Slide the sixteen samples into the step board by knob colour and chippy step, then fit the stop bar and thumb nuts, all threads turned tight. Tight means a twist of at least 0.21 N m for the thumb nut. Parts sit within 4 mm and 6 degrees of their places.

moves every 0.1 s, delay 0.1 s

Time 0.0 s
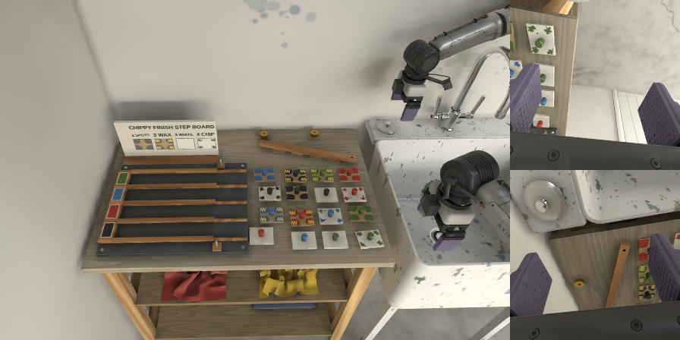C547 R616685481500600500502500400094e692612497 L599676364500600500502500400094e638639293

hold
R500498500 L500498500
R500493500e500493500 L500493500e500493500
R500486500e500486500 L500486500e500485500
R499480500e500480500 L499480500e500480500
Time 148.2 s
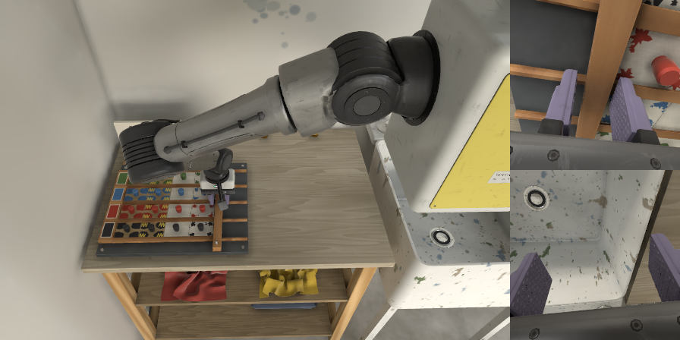C547 R640683409487599498404487474094e688662344 L473724422500600500400500498034e452620368

L504472509501498500522
L510480521502497500500
L515494532503497500500
L521503542503496500500
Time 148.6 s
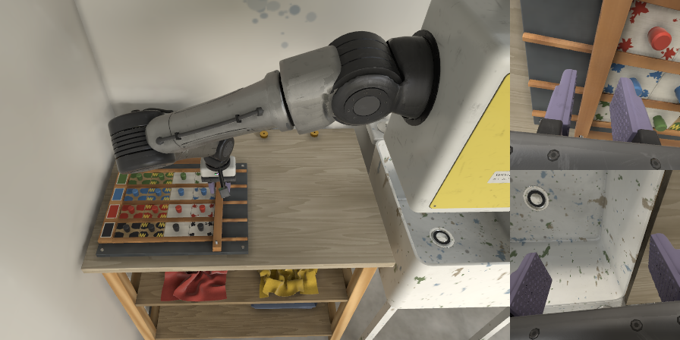C547 R639683409487599498404487474094e688662344 L475714426499600502400499495039e450615369

L523505548503495500500
L523505551504494500500
L523505550504494500500
L524505550504495501500
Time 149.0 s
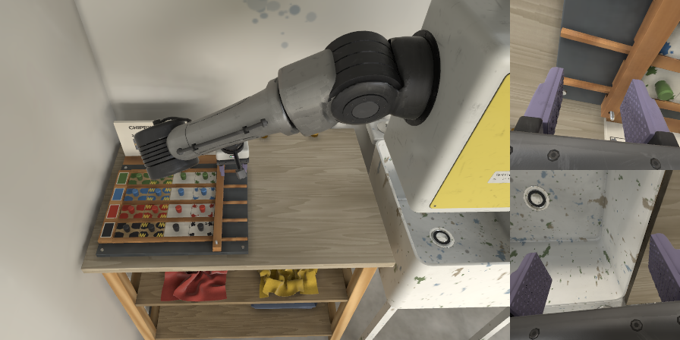C547 R640683409487599498404487474094e688662344 L484716446499600507401500488056e458628378

L524505550504495501500
L524505550504495501500
L523505550504494501500
L523504550504494501500
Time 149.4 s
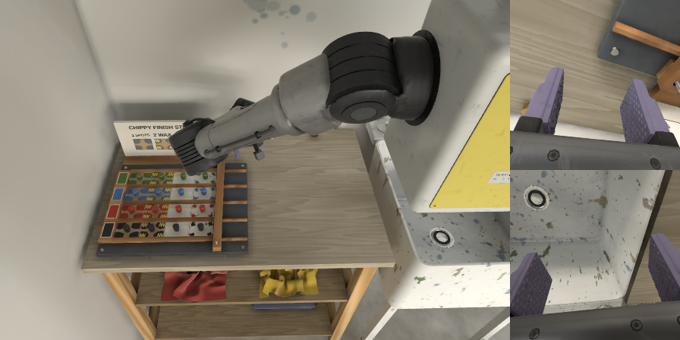C547 R640683409487599498404487474094e688662344 L495718468498599512402500480056e471639392

L523504550504495501500e536508540
L522504546504495501500e536504538
L519503541504496501500
L514503529503497501500
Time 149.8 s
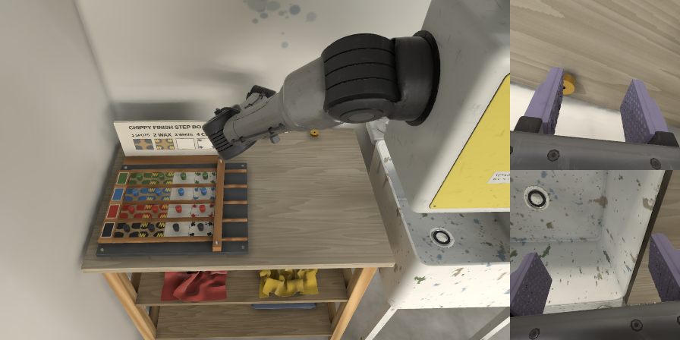C547 R640683409487599498404487474094e688662344 L505720490495598517404500472056e487643409

L508502518502498501500
L503501509
hold
hold
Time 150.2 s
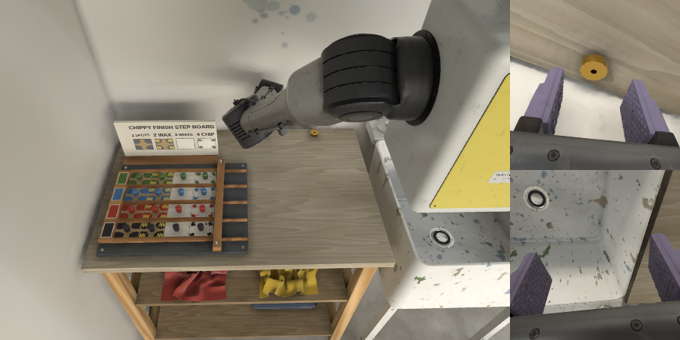C547 R640683409487599498404487474094e688662344 L509721499494598520405500469056e497643417

hold
hold
L500505501500503500488
L499511502500506500500
L500517503500508500500
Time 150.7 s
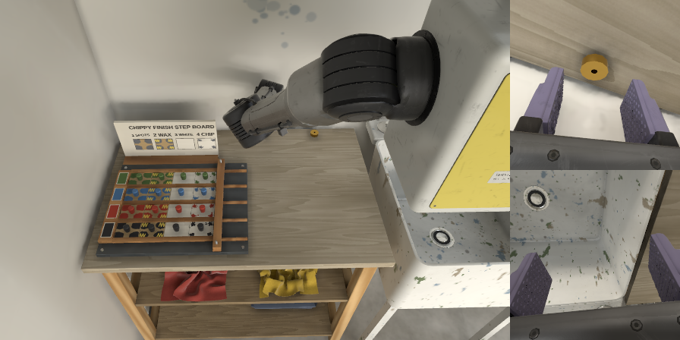C547 R640683409487599498404487474094e688662344 L509722499494598520404500471056e497643417

L500519504500508500500
L500516504500505500500
L500512502
L499506501
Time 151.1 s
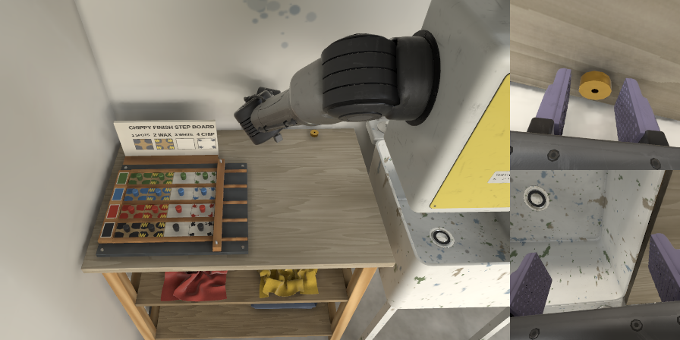C547 R640683409487599498404487474094e688662344 L509729501496598520402500481044e504643421

hold
hold
L500500500500500500472
hold
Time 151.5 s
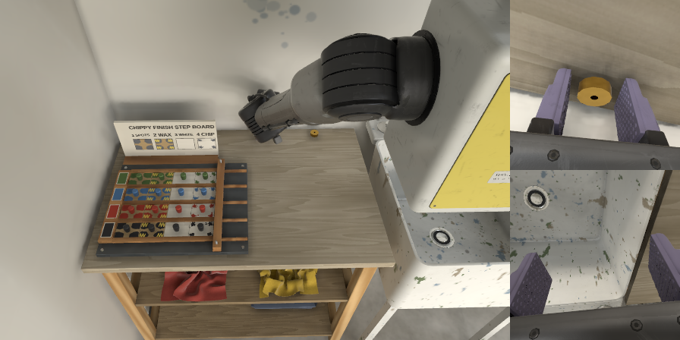C547 R640683409487599498404487474094e688662344 L508730501496598520402500481044e506643422

hold
hold
hold
hold
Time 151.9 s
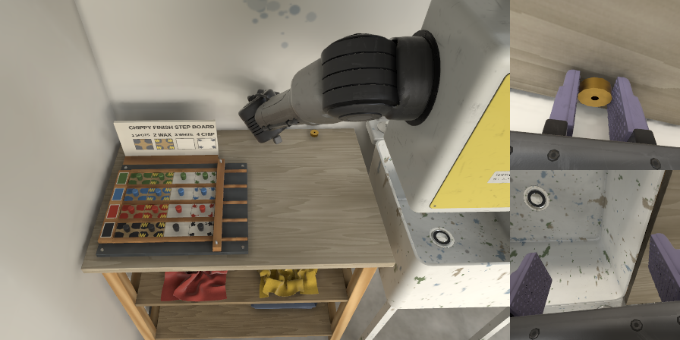C547 R640683409487599498404487474094e688662344 L508731501496598520402500481029e506643422

hold
hold
L501491498
L501481496
L499471493
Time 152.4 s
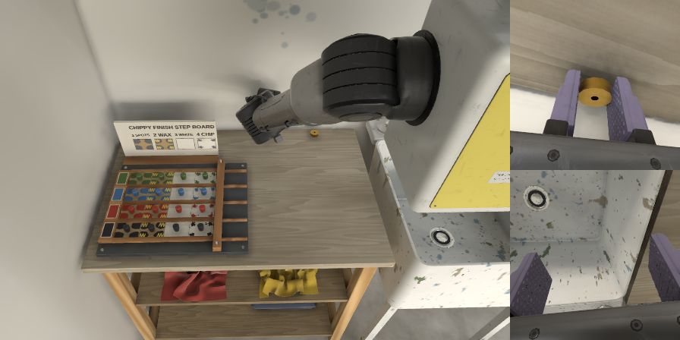C547 R640683409487599498404487474094e688662344 L509728501496598520402500481029e504643421

L497466489500499500500
L489472483500495500500
L479484476500491500500e467495476
L471494469500487500500e468495472
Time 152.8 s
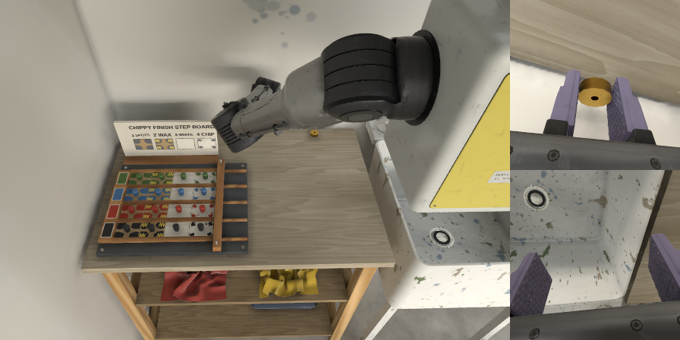C547 R640683409487599498404487474094e688662344 L506716495495598520403500476029e490642412

L465499465500484500500
L463501463500483499500
L463502463500484500500
L463501464499484500500
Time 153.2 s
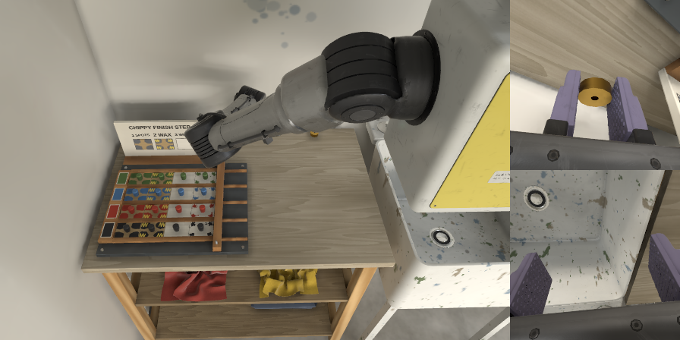C547 R640683409487599498404487474094e688662344 L491715479491598519411500454029e477640399

L464501465499484500500
L468501469500485500500
L473501474500488500500
L482500482500492500500
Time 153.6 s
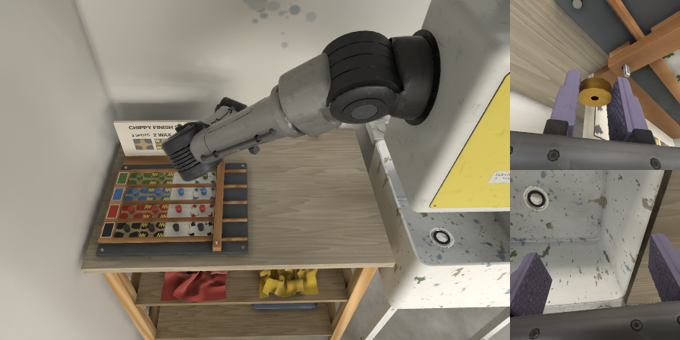C547 R640683409487599498404487474094e688662344 L476715465486598516424500435029e467637386

L489500490500495500500
L495500496
hold
hold
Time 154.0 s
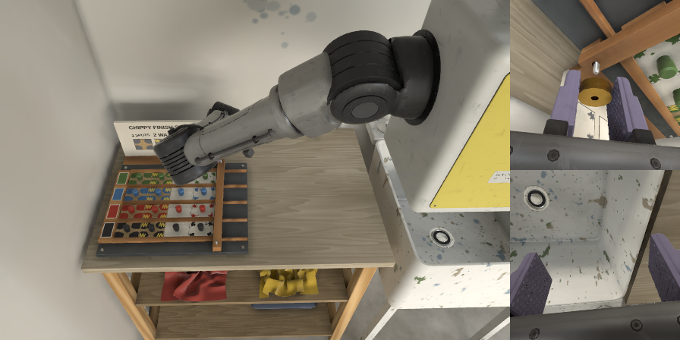C547 R640683409487599498404487474094e688662344 L471715461486598515429500430029e464635382

L501500500
L501503500
L500505499
L500505499
L500505499
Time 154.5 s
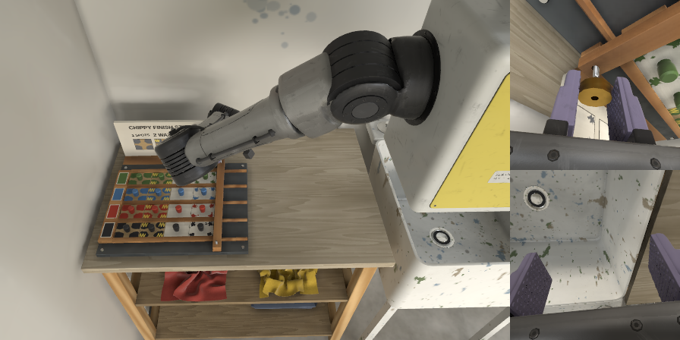C547 R640683409487599498404487474094e688662344 L472717460486598515428500430029e465635382

L501506500
L501506500
L500505500
L500506500
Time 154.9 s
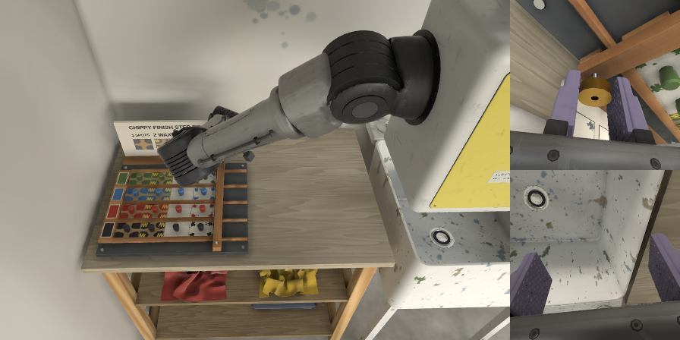C547 R639683409487599498404487474094e688662344 L472719460485598515428500430029e466636382

L500504500
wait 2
L501501499500500500510
L501501499500500500507
hold
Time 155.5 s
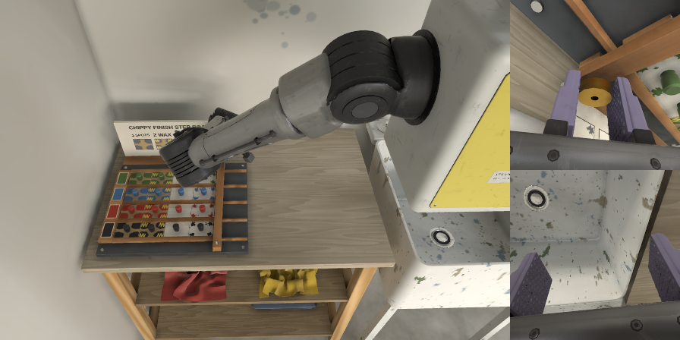C547 R640683409487599498404487474094e688662344 L472721460485598515428500430029e467637382

hold
hold
hold
L499500501500499500500
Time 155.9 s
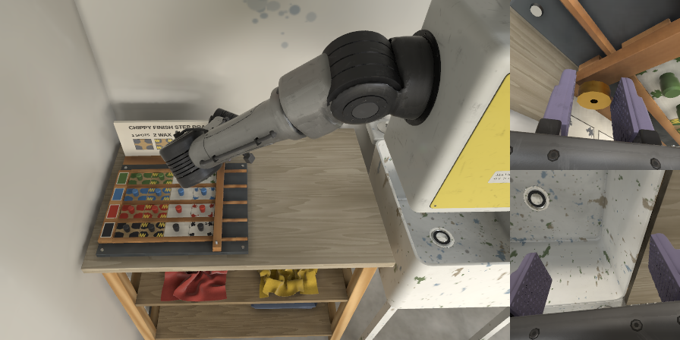C547 R640683409487599498404487474094e688662344 L472721460486598515428500430036e467637382

L499500501499496499500
L500500500498493497500
L500500500496489496500
L500501499495485495500e503501508
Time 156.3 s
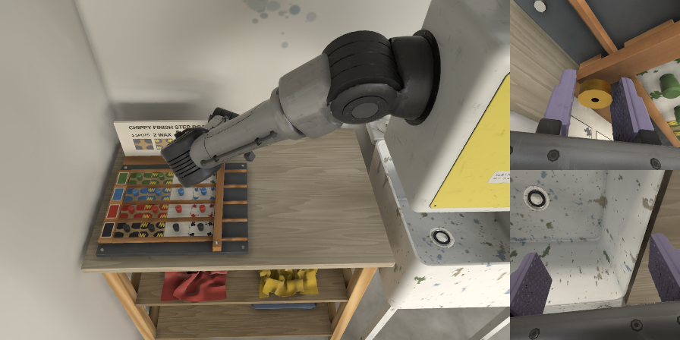C547 R640683409487599498404487474094e688662344 L472721460487598513432500426036e467638383

L500501500496483494500
L500501500496484493500
L501501500496486493500
L501501500497487495500
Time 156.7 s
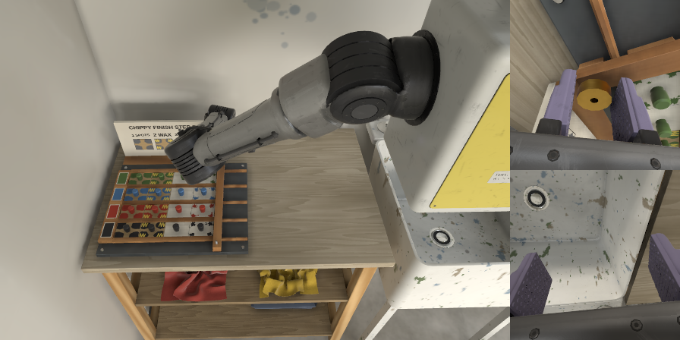C547 R640683409487599498404487474094e688662344 L472721460494600503452500413036e469639386

L500500500498491497500
L500500500499494498500
L500500500500492499500
L500500500500488499500
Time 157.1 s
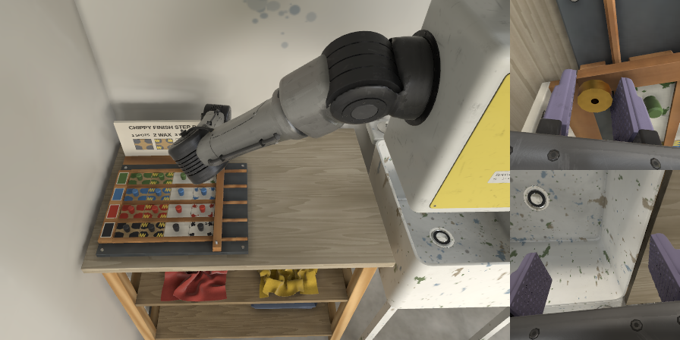C547 R640683409487599498404487474094e688662344 L472721460499600500465500406036e470640387

L500500500500477500500
L500501500500467500500
L500501500500464500500
L500500500500466500482
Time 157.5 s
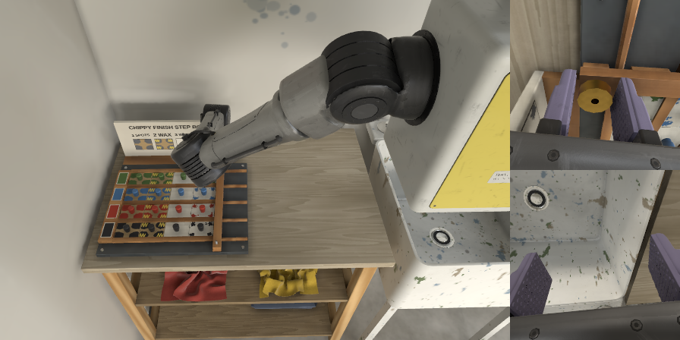C547 R640683409487599498404487474094e688662344 L472722460500600500498500400036e472642386

L500499500500475500500
L500500500500486500500
L500500500500498500500
L500500500500512500500
